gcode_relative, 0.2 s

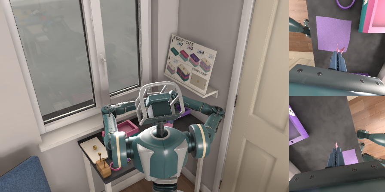R 455 -157 127, 0 0 -100, -95 -30 0, 2. L 423 -33 124, 1 0 -100, 96 29 1, 2. Base. Camera -988 188 1240, 85 -9 -52, -13 -99 -2

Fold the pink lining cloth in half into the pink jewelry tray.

T1 G91 G1 X-10.5 Y21.1 Z4.4 A0.4 B-0.2 C-2.2 S0.0
T2 G91 G1 X-5.9 Y22.1 Z4.5 A0.4 B0.3 C-2.6 S0.0
